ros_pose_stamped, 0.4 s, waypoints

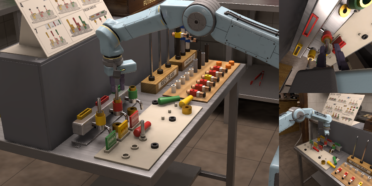R 756 -1 141, 0 -1 -100, -65 -76 1, 21. Base. Camera 8 1260 741, 42 -82 -39, -89 -44 -4
pose: {position: {x: 0.7561, y: -0.0008, z: 0.1411}, orientation: {x: 0.938, y: -0.347, z: 0.003, w: 0.005}}
gripper: {position: 0.0214}
base: {forward: 0.0000, left: 0.0000, turn_left: 0.000}

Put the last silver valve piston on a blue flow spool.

pose: {position: {x: 0.7569, y: -0.0003, z: 0.1501}, orientation: {x: 0.939, y: -0.343, z: 0.003, w: 0.001}}
gripper: {position: 0.0217}
base: {forward: 0.0000, left: -0.0002, turn_left: 0.000}
